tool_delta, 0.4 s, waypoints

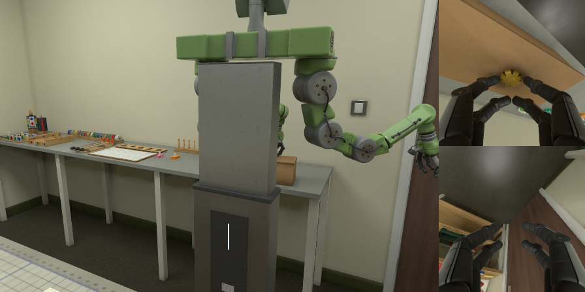R 892 376 1188, 37 93 6, -17 0 98, 35, tips 19 -26 147, 18 26 146, -18 25 146, -18 -25 147. L 280 394 1558, -4 92 38, -99 0 -11, 40, tips 18 27 147, 18 -29 147, -18 -8 141, -18 8 141. Base. Camera 544, 0 22 97, 100 0 0

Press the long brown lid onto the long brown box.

R500500499499501500499i500500500m500500499r500500499 L492500482501499499510t500505500i500496500m500479505r500521505 B500500500
